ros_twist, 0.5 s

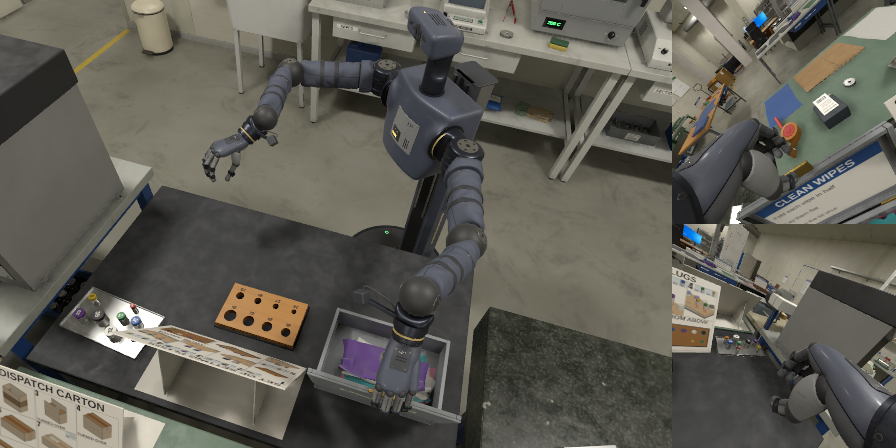R 715 -68 1073, 39 19 -90, 91 3 40, 30, tips 15 24 125, 21 69 126, 4 69 125, -12 70 122, -27 72 109. L 602 699 1141, 4 5 -100, -68 -73 -7, 30, tips 14 -24 124, 21 -69 125, 4 -69 125, -13 -69 121, -28 -71 109. Base. Camera 857 894 2005, -32 -55 -77, -90 43 6

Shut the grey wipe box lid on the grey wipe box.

right_twist: {linear: {x: 0.000, y: 0.000, z: 0.000}, angular: {x: 0.00, y: 0.00, z: 0.00}}
right_gripper: {position: 0.029}
right_thumb: {thumb_x: 0.000, thumb_y: 0.000, thumb_z: 0.000}
right_index: {index_x: 0.000, index_y: 0.000, index_z: 0.000}
right_middle: {middle_x: 0.000, middle_y: 0.000, middle_z: 0.000}
right_ring: {ring_x: 0.000, ring_y: 0.000, ring_z: 0.000}
right_little: {little_x: 0.000, little_y: 0.000, little_z: 0.000}
left_twist: {linear: {x: 0.000, y: 0.001, z: -0.020}, angular: {x: -0.09, y: 0.06, z: 0.00}}
left_gripper: {position: 0.020}
left_thumb: {thumb_x: 0.002, thumb_y: -0.010, thumb_z: -0.002}
left_index: {index_x: 0.000, index_y: 0.006, index_z: -0.002}
left_middle: {middle_x: 0.000, middle_y: 0.001, middle_z: 0.000}
left_ring: {ring_x: 0.000, ring_y: 0.003, ring_z: 0.000}
left_little: {little_x: 0.000, little_y: 0.003, little_z: 0.000}
cmd_vel: {linear: {x: 0.000, y: 0.000}, angular: {z: 0.000}}
